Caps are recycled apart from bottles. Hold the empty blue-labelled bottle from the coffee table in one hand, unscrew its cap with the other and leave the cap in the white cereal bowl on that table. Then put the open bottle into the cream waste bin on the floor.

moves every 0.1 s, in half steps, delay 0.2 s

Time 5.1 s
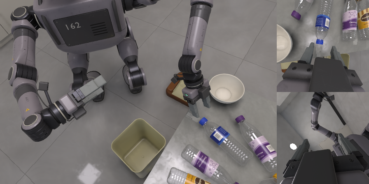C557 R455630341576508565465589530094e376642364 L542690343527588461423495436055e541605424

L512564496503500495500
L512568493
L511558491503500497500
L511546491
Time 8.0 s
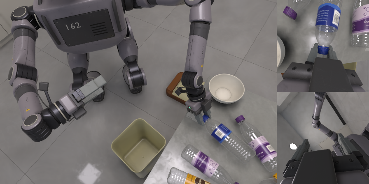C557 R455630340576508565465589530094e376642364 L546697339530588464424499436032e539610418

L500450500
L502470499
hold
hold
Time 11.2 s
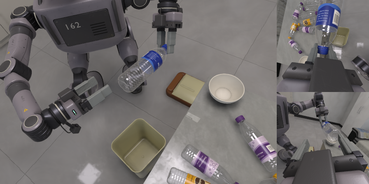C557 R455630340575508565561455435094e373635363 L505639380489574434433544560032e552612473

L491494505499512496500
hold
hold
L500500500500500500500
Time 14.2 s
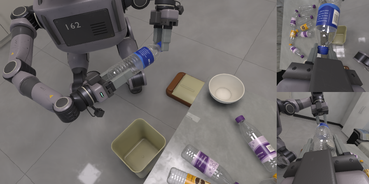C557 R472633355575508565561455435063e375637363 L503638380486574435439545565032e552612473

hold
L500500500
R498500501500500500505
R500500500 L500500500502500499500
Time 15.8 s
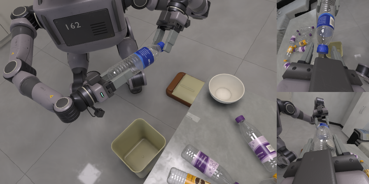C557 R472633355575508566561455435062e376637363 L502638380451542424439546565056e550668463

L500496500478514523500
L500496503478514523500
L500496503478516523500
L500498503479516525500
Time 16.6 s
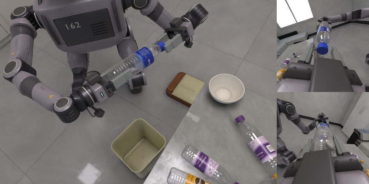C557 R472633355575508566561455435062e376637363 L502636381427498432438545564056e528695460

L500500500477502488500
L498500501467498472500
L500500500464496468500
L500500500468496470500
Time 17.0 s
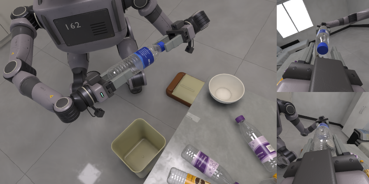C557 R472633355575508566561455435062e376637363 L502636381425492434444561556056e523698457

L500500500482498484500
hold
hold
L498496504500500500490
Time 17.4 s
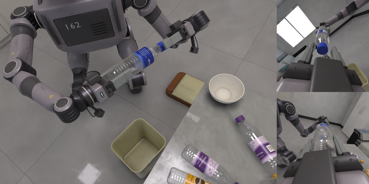C557 R472633355575508566561455435062e376637363 L502636381425492434453576545056e522699455

L496494508500500500460
L497496505500500500460
L498500501500500500460
L500500500500500500468
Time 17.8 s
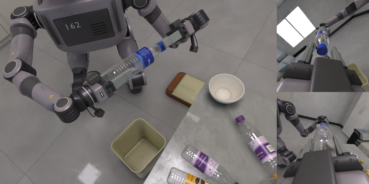C557 R472633355575508566562455435062e376637364 L501635382425492434452576545032e522699456

R500500500496500498500 L500500500505500503500
R500500500478498482500 L500500500524502520500
R500500500457496463500 L501500502543506537500
R500500500439494444505 L501500502560508555500
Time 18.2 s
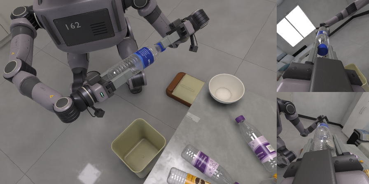C557 R472633355574509566558443442061e376637364 L501635382425492434446565553032e523699457

R500498497430494436500 L501500502572508563500
R500498497427496433500 L501500502574508566500
R502498496429496431500 L501502502573508565500
R502496496429496431500 L501502502576508565500
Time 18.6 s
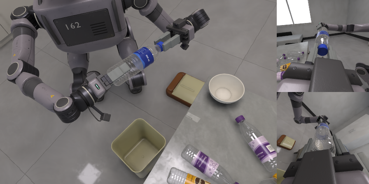C557 R472633355574510567529406481062e377640364 L501635382425492435434510574032e527696462

R502496496429496431500 L503500503576508565500
R500496497428496430500 L500502503576508565500
R500498497429494431500 L503502503574508563500e526470538
R500498497427494433500 L503502503574508563500
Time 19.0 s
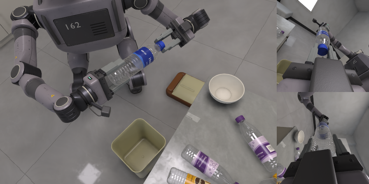C557 R472633355574510566480409536061e379643365 L502635382425491434452439563032e532691469

R499500496427494433500 L503502503574508563500
R499502496427496435500 L501500504574508563500
R499502496427496435500 L503500503574510563500e528456534
R499502496424496435500 L503500503574510563500
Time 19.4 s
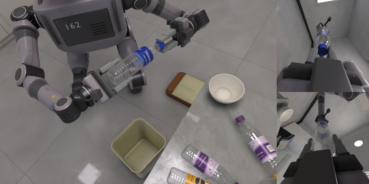C557 R472632355574507567438470572061e380646365 L502635383425491434503401511032e537684477

R501502494424496435500 L503502503574508563500
R499500496424498435500 L501500504574508563500
R498502494424498435500 L501500504576510565500
R499502493424496435500 L501500504576510565500
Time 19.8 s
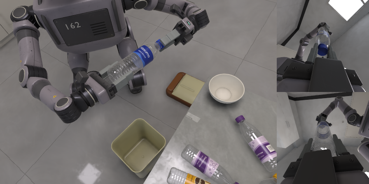C557 R472632356574507567437544565061e382649366 L502635383426491434548423457032e542675483

R501502494426496437500 L503500503574510563500e513472513
R499502496426496437500 L503500503574510563500e504492502
R497502497427494438500 L503500503573510562500e500500500
R497502497433494443500 L502500506567510557500e500498503
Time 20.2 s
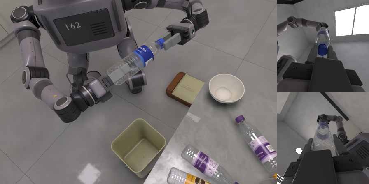C557 R473632355575507566465589530061e383651367 L502635383426491434567478429032e544670486

R496502498446494456500 L502500506552508545500
R500500500469496474500 L501500502530504527500e501498502
hold
hold
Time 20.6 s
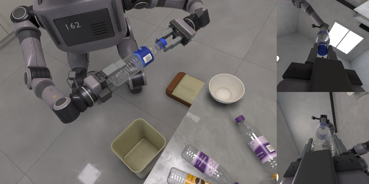C557 R472632355575508566497600491061e384651368 L503635384425492434561529426032e544669487

hold
L509500508
L521502516
L536506522502498499500
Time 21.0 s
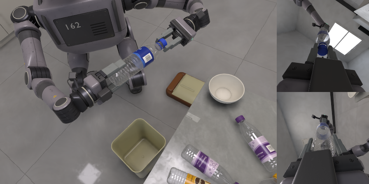C557 R472632355575508566498600491061e384652368 L503635384425492434561529426032e544669487

R500502500498500501500 L549512522505498493500
R497510497495502504500 L563522508510498487500
R495522491491506508500 L575530491515494480500
R493540482484508513500 L579536477520492476500
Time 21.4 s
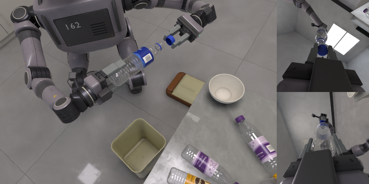C557 R472634354575510565496599489061e384651367 L514638388426498433564529429032e542670490

R493554475478508518500 L581538473521492475500
R490560472475510520500 L583540472521492472500
R490562472475512523500 L585540472521492472500
R489562470475512523500 L584540473521492472500
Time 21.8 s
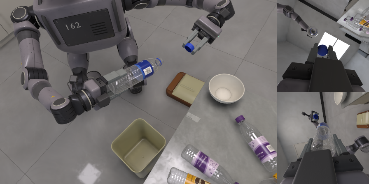C557 R470644350577529557483595475061e380651366 L532646383432522430573526437032e549660486

R489562470475512520500 L581542476520492474500
R487562472475512520500 L573548485520490474500e516456479
R489562473476510522500 L566554493521490472500e511462486
R487566477475510523500 L560558498521492472500
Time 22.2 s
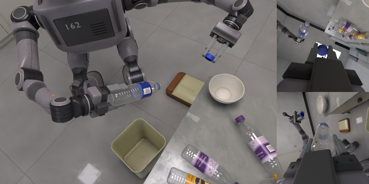C557 R468658343575551542465584460061e375651365 L550656378443546432581520446032e554650480

R486574483475512523500 L557562500521492472500
R487582493475512520500 L554562503520492474500
R487588500475512520500 L555562504521490472500
R487592503476512522500 L555560504521490472500
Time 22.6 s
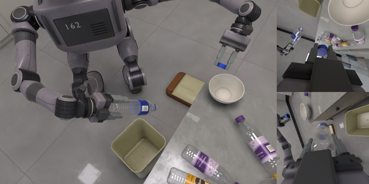C557 R464677339566572522446566448061e370654365 L565671378461569439588510454032e555644477

R486588501475510523500 L552554504520492476500
R486588501475510523500 L539542504516494482500
R486588501476512522500 L525528503510496487500
R486588501475512520500 L514514501
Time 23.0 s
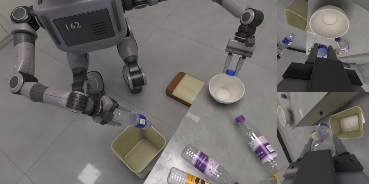C557 R462695340555583504433547442061e366658365 L574681379475581447592502460032e556640474

R486580501477510519500
R488562502481508515500 L500500500500500500500
R494540502488506510500
R498520501
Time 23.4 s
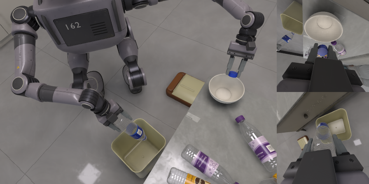C557 R459712340543589485424527442061e366662367 L576683379478583448592500461032e556640473

R500506500500500503500
hold
R500500500500500500500
L499502498
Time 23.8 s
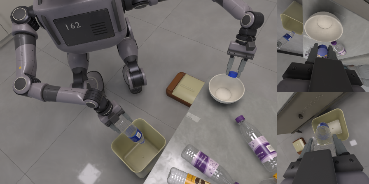C557 R459714340540590483422524442061e367662367 L576683379478583448592500461032e556640473

L499514498503500497500
L496532498505498493500
L496554495510496490500
L495572494513496487500
L495576494511496488500
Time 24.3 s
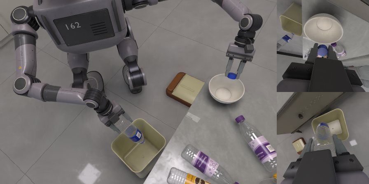C557 R458714340540590483422524442061e367662367 L575690379483586452592497462032e557639472

L496570495508496491500
L497558497
L499544498503500497500
L500530500502500499500
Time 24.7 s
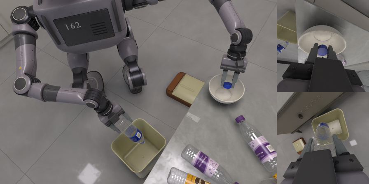C557 R458714340540590483422524442061e367662367 L575704378489590457593494464032e557635466

L500518500500500500515
L499508498
hold
hold
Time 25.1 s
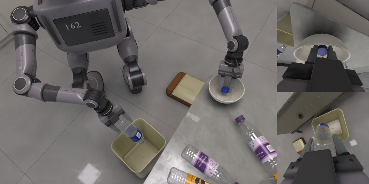C557 R458714340540590483422524442061e367662367 L575710377490590458593493464032e558633464

hold
hold
R498518501498500501500 L501486502
R496540501497502503500 L501468504
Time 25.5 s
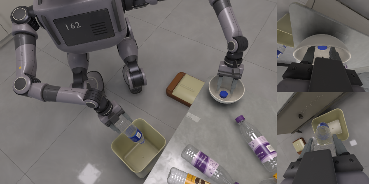C557 R458714340540590483422524442061e367662367 L574710377490590458593493464047e558633464

R496568501498502504500 L502444506
R496588501498502504500 L502424506500500500508
R496600501497502503500 L502412509
R498602501 L503408513500500500518
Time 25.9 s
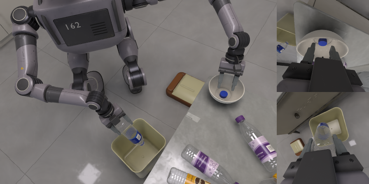C557 R457728340538591481421521443061e369668369 L575698378490590458593493464047e557637469

R500602500 L504406515
R500600500 L503408513500500500514
R500598500 L503428510
R501594502 L502454506
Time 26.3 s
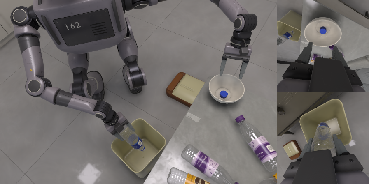C557 R457749340537591480421520443061e374677376 L575680381490590457593493464070e557640473

R500580500 L500478503
R500564500 L500492500
R500544500
R500528500500502500521 L500500500
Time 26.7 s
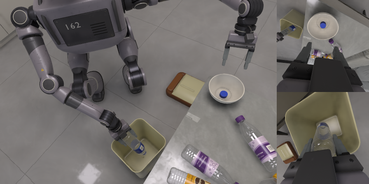C557 R457768340537591480421520442061e384683384 L575671383490590457593493464070e557639472

R499512498
hold
R500500500
hold
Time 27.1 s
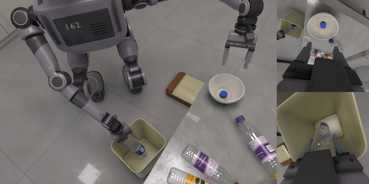C557 R457773341537591480420520443082e388684387 L576671383490590457593493464070e557639472

hold
hold
hold
hold
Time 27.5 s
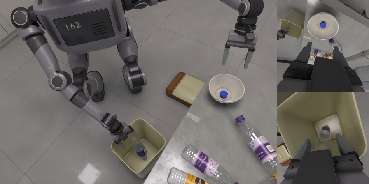C557 R457773341537591480420520443082e388684387 L576671383490590457593493464070e557639472

R500480500
R498456501500500500506
R494428499 L500500500
R494408502500500500510
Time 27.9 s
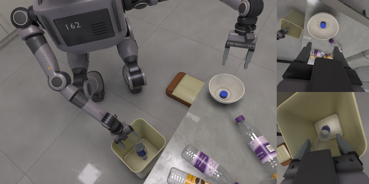C557 R457770341537591480420520443082e383682383 L576671383490590457593493464070e557639472

R494398502e447466460
R497400503e458466467
R498420501e473470476
R498446501501498502500
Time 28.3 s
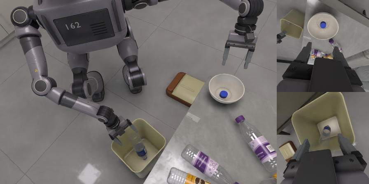C557 R456750341537591480420520443092e371675374 L576671383490590457593493464070e557639472

R498472501
R500492500500500500500
hold
hold
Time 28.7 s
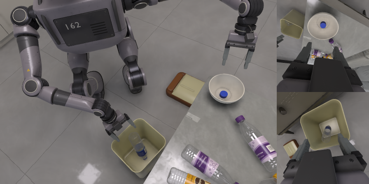C557 R456740341537591480420520443092e369672372 L576671383490590457593493464070e557639472

hold
hold
hold
hold
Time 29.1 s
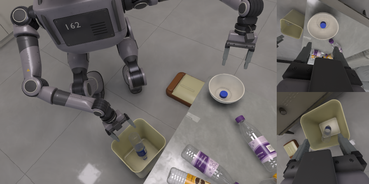C557 R456740341537591480420520443092e369672372 L576671383490590457593493464070e557639472

hold
hold
hold
hold
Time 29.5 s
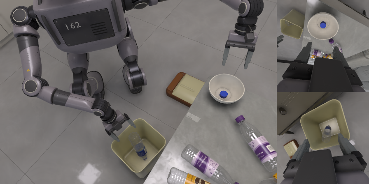C557 R456740341537591480420520443092e369672372 L576671383490590457593493464070e557639472

done
